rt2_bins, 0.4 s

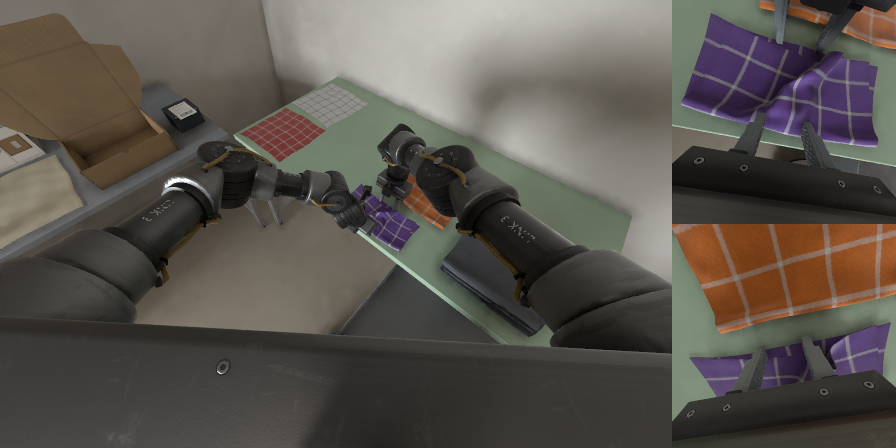R 653 -162 818, 0 0 -100, -65 -76 0, 50. L 552 -77 823, 38 -32 -87, -64 -76 0, 50. Base. Head 3 58. Camera 119 4 1507, 53 3 -85, 5 -100 0

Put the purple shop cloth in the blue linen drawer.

0 128 128 123 128 128 128 140 129 127 125 128 128 128 140 128 128 128 128 128
